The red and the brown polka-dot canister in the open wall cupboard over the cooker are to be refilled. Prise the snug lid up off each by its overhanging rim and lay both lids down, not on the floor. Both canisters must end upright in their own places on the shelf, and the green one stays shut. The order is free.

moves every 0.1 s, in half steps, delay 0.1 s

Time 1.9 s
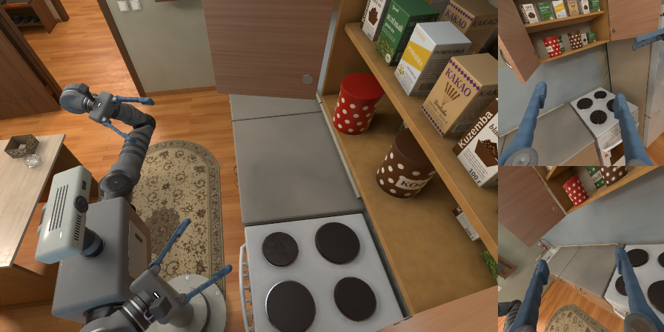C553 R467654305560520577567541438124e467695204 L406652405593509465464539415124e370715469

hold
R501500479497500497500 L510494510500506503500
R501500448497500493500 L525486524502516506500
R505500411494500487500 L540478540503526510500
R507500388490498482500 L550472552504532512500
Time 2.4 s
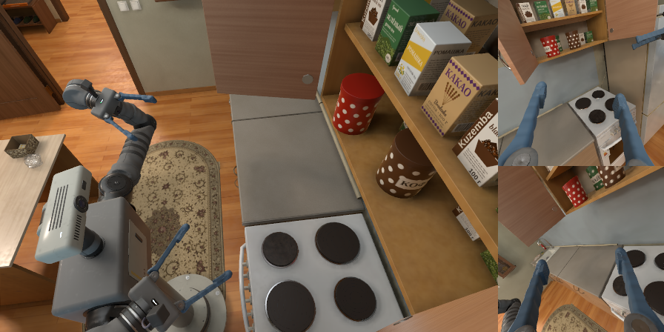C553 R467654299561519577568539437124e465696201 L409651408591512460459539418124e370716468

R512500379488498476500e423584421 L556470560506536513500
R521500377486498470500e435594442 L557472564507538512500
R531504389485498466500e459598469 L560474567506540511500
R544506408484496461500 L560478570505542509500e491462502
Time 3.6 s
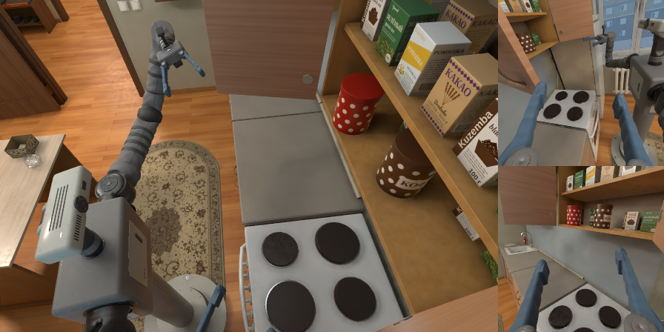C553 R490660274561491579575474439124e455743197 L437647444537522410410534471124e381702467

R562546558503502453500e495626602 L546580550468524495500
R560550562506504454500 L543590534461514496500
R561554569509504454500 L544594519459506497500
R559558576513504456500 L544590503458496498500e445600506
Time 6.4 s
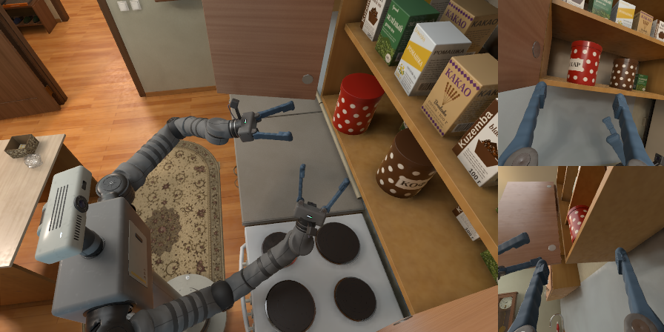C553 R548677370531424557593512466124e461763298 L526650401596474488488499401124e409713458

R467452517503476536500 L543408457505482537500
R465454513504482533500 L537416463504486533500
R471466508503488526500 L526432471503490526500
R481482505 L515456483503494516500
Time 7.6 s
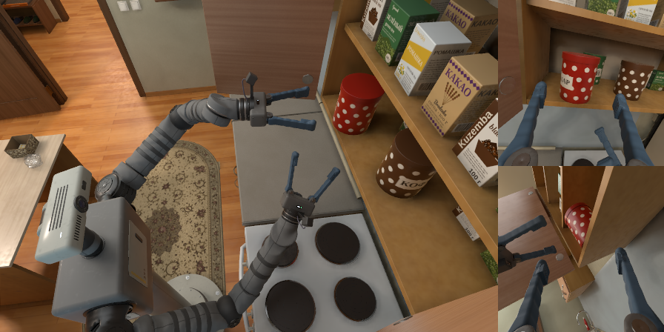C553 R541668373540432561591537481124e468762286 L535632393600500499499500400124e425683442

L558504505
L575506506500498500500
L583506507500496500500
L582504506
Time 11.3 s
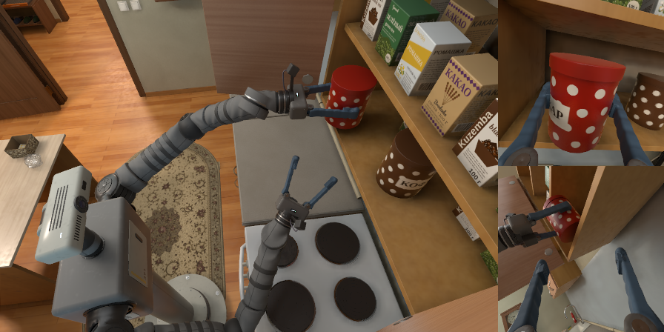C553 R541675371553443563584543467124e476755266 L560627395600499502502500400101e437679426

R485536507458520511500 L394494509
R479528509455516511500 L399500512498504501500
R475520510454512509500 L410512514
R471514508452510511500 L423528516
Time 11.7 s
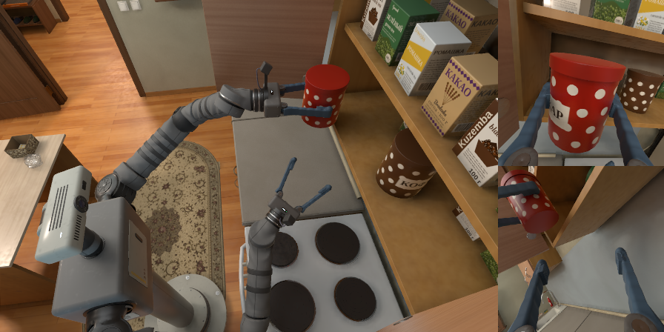C553 R539681372565463566576538447124e483740254 L543627396600500500500500400101e428680437

R468510505452506511500 L434544520
R466506502453502515500 L444566523
R465502498454498517500 L453586528
R462496495455496518500 L464602529
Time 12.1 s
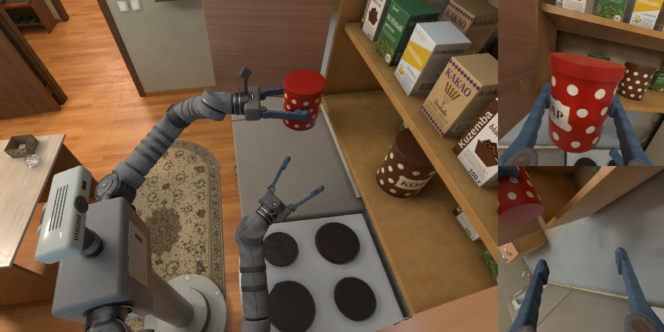C553 R534683373570485570571526435124e487721249 L530633399600500500500499400101e420685447

R461492493454494519500 L474610531501502502500
R461490493455492521500 L486612530501504502500
R461488496456490523500 L494614531501506502500
R462486500458490524500 L503614529500508500500
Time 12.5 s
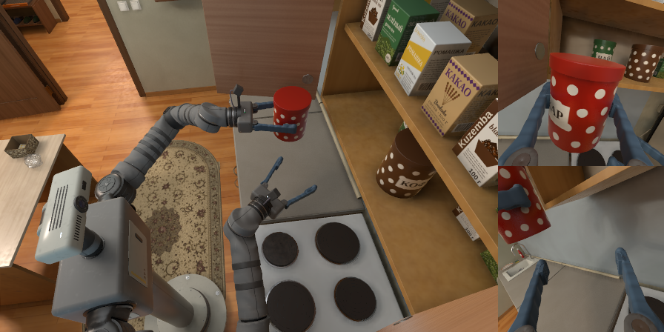C553 R527682372568511572571515431124e486701246 L525652404600500499499500400101e411697456

R461482506459490526500 L509614526500508500500
R463482515459490526500 L510614518500510500500
R466482522459488526500 L507614505500510500500
R468480531459488526500 L501614489500512500500
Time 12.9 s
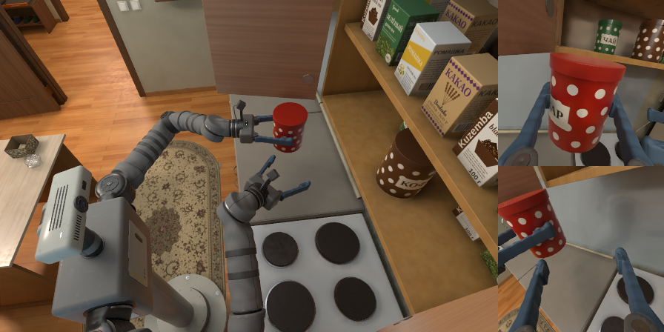C553 R521680373561537570573509432124e483683249 L526671409600500494494500400101e404708461

R472480541459488523500 L495612475498512501500
R473480553459488523500 L491604461498512501500
R478482559462488520500 L489594455500510500500
R483484558468490518500 L489576455500508500500
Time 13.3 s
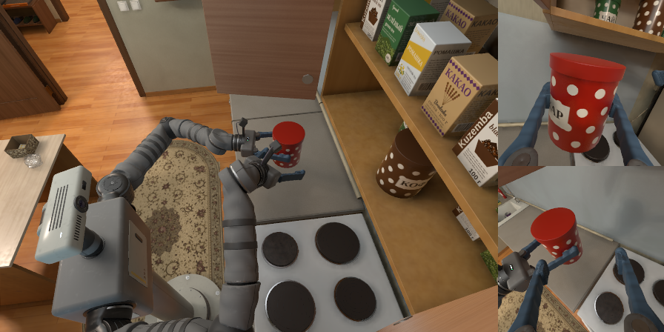C553 R516676379549561562577503436124e478670263 L526691406599500488488500401101e399718462

R486488550476492515500 L490558462500506500500
R492494532 L491534476
R497498515493498503500 L496516488501502502500
hold
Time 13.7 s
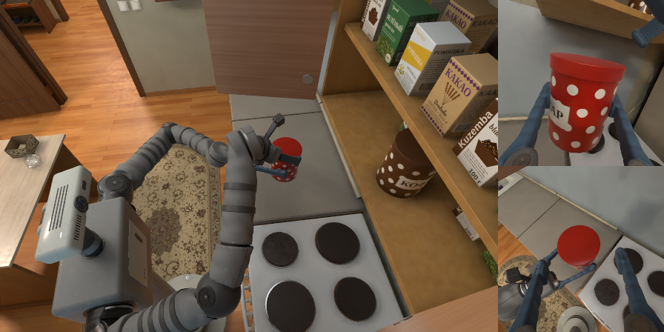C553 R514674388539575553580500440124e472664282 L524702399599500484484500401101e399725462

hold
hold
R509508511
R518518522
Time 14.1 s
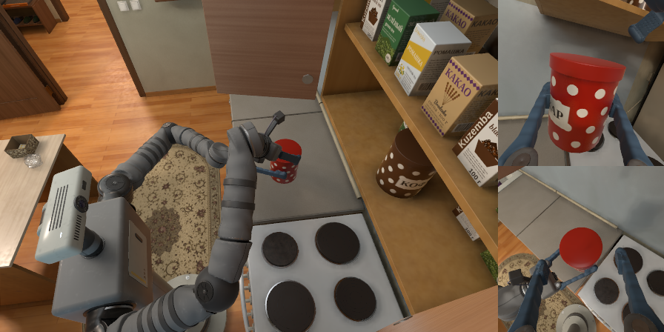C553 R514674389539576552580500441124e471664283 L524702398599500483483500401101e399724462

R526532535
R528540541
R529540538
R526538535
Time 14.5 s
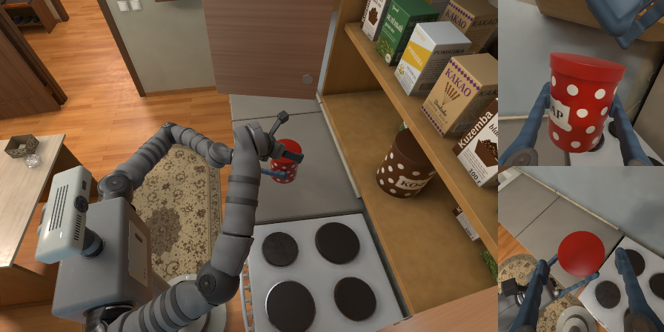C553 R517678394539576552580500441124e471667288 L524702398599500483483500401101e399724462

R521534529
R518530522
R511526517
R509520511
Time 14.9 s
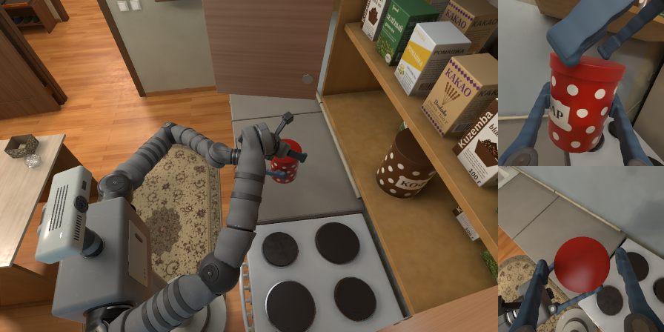C553 R521685399539576552580500441124e471671294 L524702398599500483483500401101e399724462

R505512506
hold
hold
R500500500502500499460
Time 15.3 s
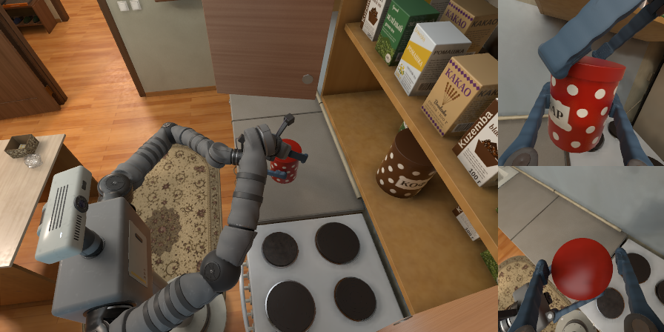C553 R522687401539576552580500441124e472672295 L524702398599500483483500401101e399724462

R500500500502500499460
R500500500500500500460
R500500500
R500500500500500500460
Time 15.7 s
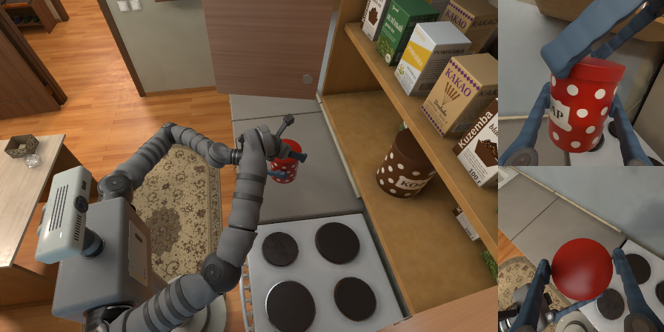C553 R522687401539575553580500441110e472673294 L524702398599500483483500401101e399724462

R500500500500500500490
R500500500500500500490
R500500500500500500490
hold
R502498499497500497500
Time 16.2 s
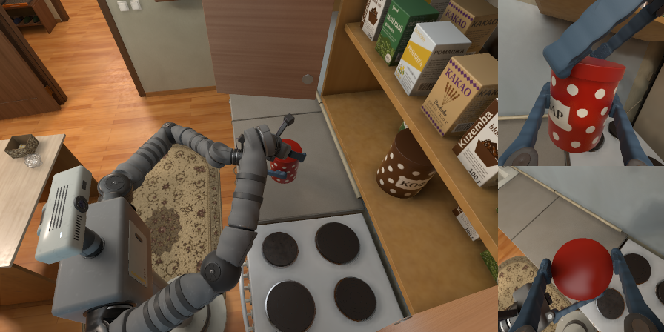C553 R522687401539576553580500441109e472673295 L524702398599500483483500401101e399724462

R502496499496500495500
R502496499494500492500
R502494499494500492500
R502490499494500492500 L500502500501500502500
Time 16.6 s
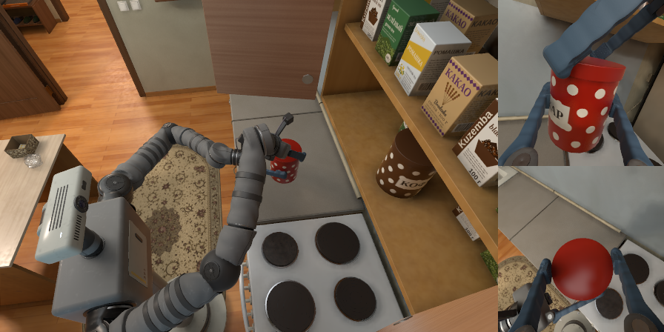C553 R522687401540576552580498441109e471672295 L524702398599499483483499401101e399725462

R502486499
R502476499497500497500
R497472500501500502500
R500466500504500505500
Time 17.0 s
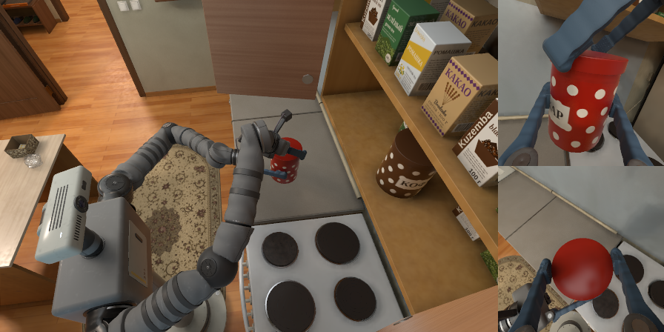C553 R523684401542576550580495441109e470671297 L524702398599500483483500401101e399725462

R500464500505500506500
R498466501
R498472501505500503500
R500482500
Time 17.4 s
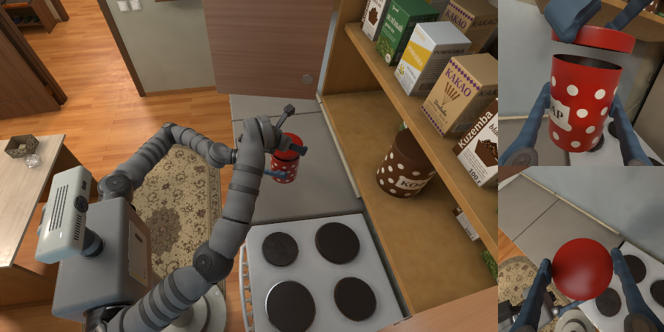C553 R522678401540576552580499441109e467668299 L524702398599500483483500401101e399725462

hold
hold
hold
hold
R492498478500498500500e512492470 L502504522
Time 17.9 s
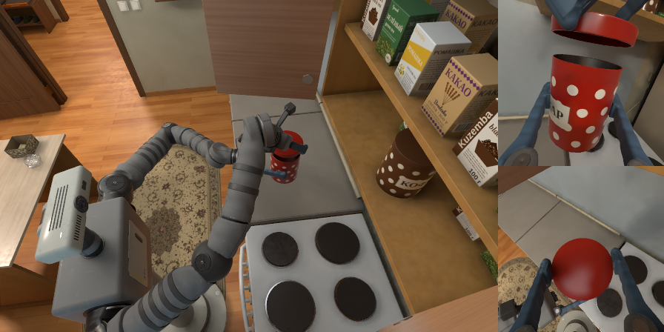C553 R522677401539575553580500441109e467668299 L524702398599500483483500401101e399725462

R483498454498494501500 L506508542500498500500
R470504422498488501500 L507504559500496500500
R460522403498482501500 L508492561500494500500
R457556406500478503500 L507470553500492500500
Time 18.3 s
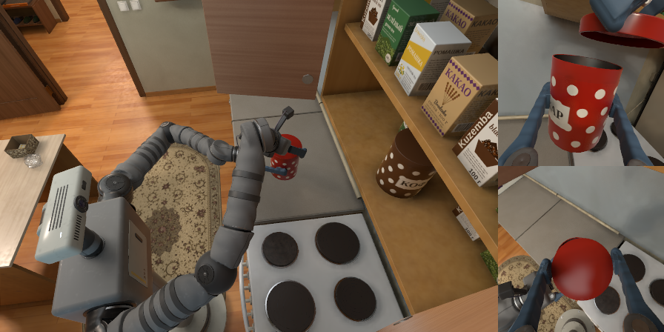C553 R520676395538575554582499443109e471667290 L524703404599500484484500401101e396724463

R461590423500478503500e553558382 L506446539500492500500
R472618459498480504500 L505416522500490500500
R482632491497484503500 L502392506500490500500
R491638515497488503500 L502374490502490499500
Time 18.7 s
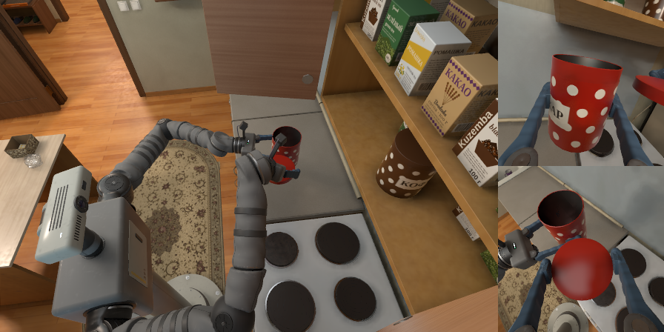C553 R514689381532575558588499453109e480676268 L526696412599500489489500401101e395719464

R497638528498490501500 L502370480500490500500
R499636534500492500500 L504368476500492500500
R499636537500492500500e516580513 L506370472500494500500
R499634540 L510370471500494500500
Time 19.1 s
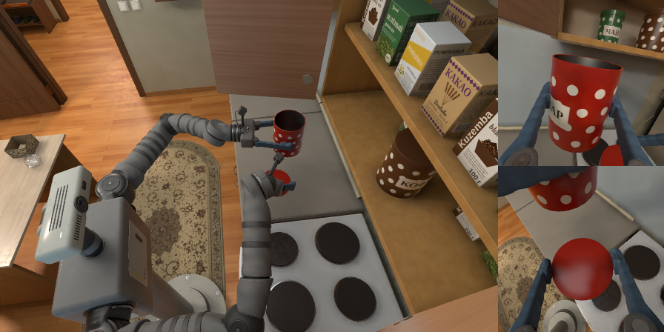C553 R513713385527576559591500458109e485691268 L526674409600500494494500400101e403709461

R500634541500494500500 L513372466
R500634544 L518372462
R501634546502496499500 L524374460502498499500
R502632547 L534378459500498497500
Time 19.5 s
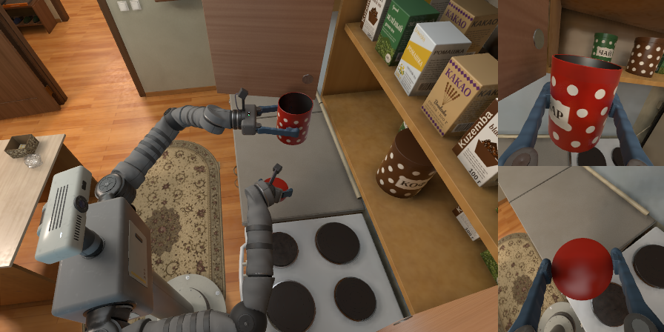C553 R513736392525576560592500462109e487704272 L529652404600501497497500400101e413696455

R502628547502498499500 L541386459
R502624547 L550406467499496498500
R502618547502498499500 L557428472
R503612542 L567458481
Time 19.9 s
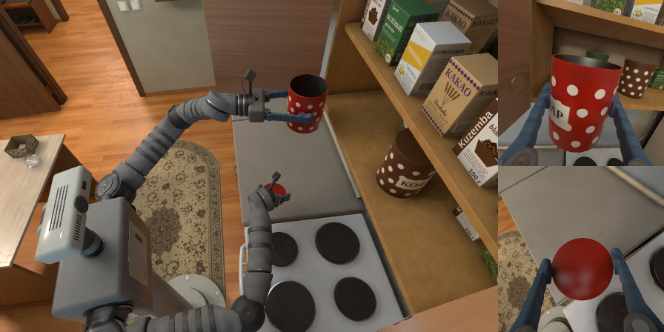C553 R513758400524576560593500463109e486718278 L535632397600501498498500400101e423684444

R503606539 L578482488500496497500
R501596533 L586500495
R503590529500500500500 L588508498502496499500
R502582524 L585510500500496500500
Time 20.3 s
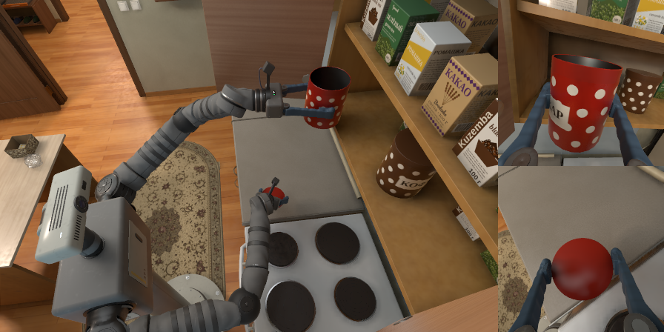C553 R513777407524576561593500464109e482729285 L548626394600500500500500400101e432679433

R502574522 L579510502
R500566516 L568512504
R500558513 L558516505500498497500
R500550510 L545522505
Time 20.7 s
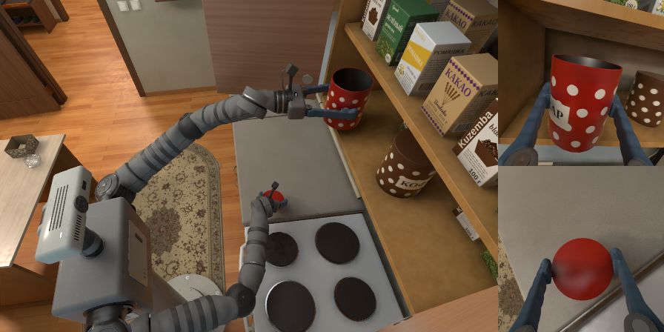C553 R514790411523576561593500464109e479736290 L562628394600501501501500400101e438678424

R502542506 L534524503
R500534503500498500500 L520524502
R500526500 L511522501
R500516500 L504516499
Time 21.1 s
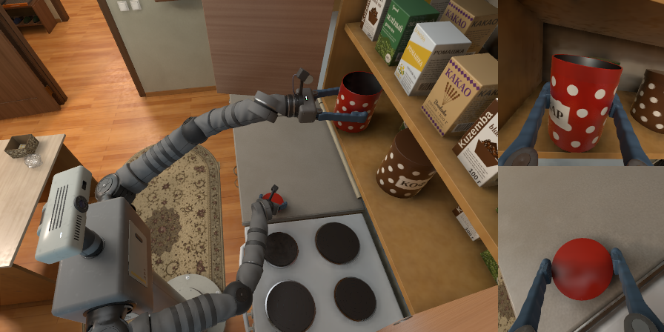C553 R514798412523576561593500464109e477741292 L568632395600500502502500400101e441680421

R500508500500500500515 L501508502500500500523
L500502500
hold
hold
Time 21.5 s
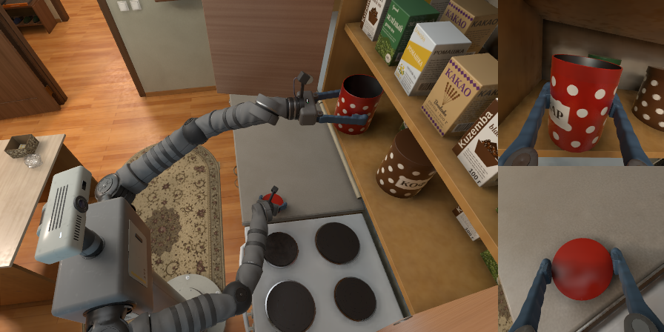C553 R514800412523576561594500465109e476741293 L569633395600500502502500400101e441681421

hold
hold
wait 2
R500488497 L493500501
R501472494502502499500e511480488 L484500500
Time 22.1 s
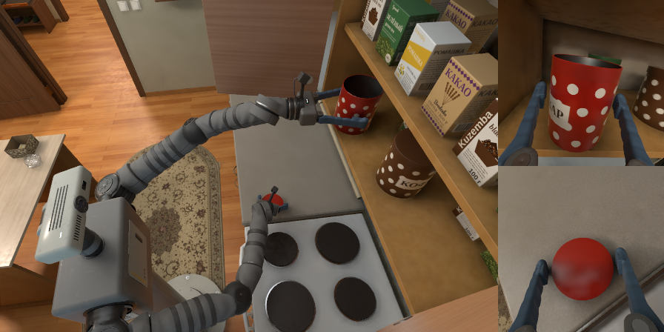C553 R514800412523576561594500465124e476742293 L569634395600500502502500400124e441681421

R501448489503504497500 L474500500
R503430482506506498500 L466500499
R510410474507510497500 L456500500
R515394465512514496500 L446500497
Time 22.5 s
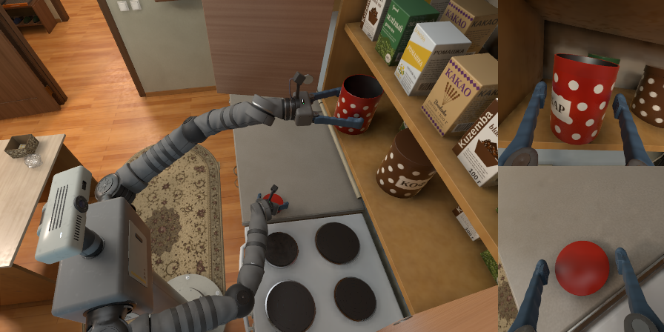C553 R514793411525575562593500463124e479738289 L565634395600499502502500400124e440682424

R522382457515520493500 L436500498
R525378449516524492500 L429500498
R530378445518526490500 L421500498
R531376444520528489500 L415500497e457496548
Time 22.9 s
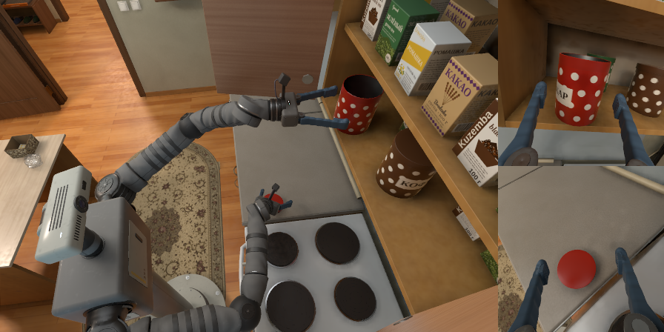C553 R517774403535568564588500453124e484731279 L555634394600499502502500400124e435684432

R533378442520528486500 L411502495500502503500
R534376444520528486500 L411504495501502504500
R533376445517528486500 L418510497501502507500
R533376445517528486500 L428516497500502513500
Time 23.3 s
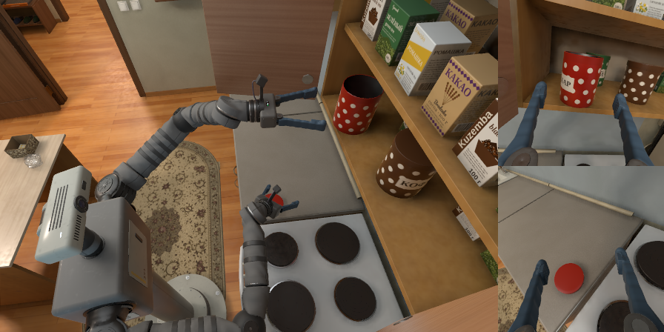C553 R523753393550558565579500439124e486725268 L540634394600500502502500400124e427684440

R530376445516530485500 L439526498500504518500
R531376444516530485500 L449534500499506524500
R530374445515528483500e503464485 L456538503500508526500
R531374444513528481500 L463540505500510528500
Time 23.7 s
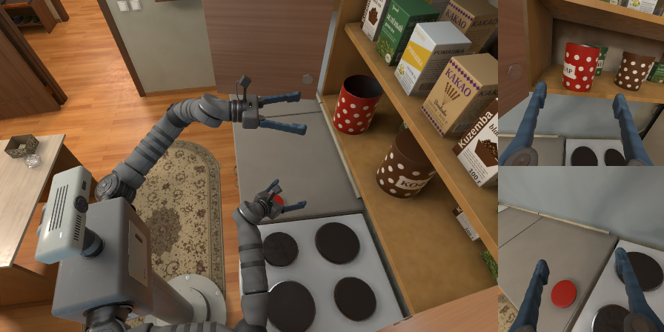C553 R528731384565547560568500426124e487718263 L528638393600508500500500400124e421682445

R530376442512528483500 L466540502501514530500
R529374443512530483500 L468536502501514530500
R529374443510530481500 L469530497503516529500
R529374443510530481500 L468528492503514529500
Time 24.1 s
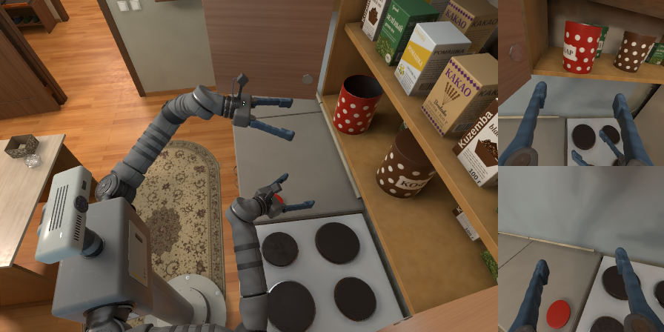C553 R533710374579535551554500416124e488711261 L522645394597525493493500400124e416681448

R530374445509530480500 L469524487503514529500
R530374445509530480500 L466518484503514529500
R529374443508530478500 L465516479506516529500
R530374442508528478500 L465514477506516529500
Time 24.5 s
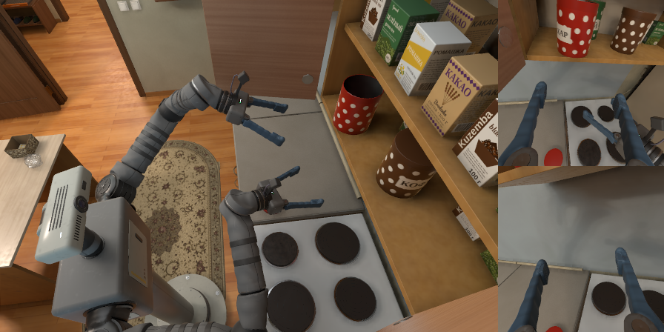C553 R538688364590522538539500408124e487702261 L517649392590540485484499401124e415678447

R530374442506526479500 L464512475506516529500
R530374442505522481500 L464510475506514526500
R530376442503520485500 L463508473507514528500
R530376442504516486500 L464508472509514526500
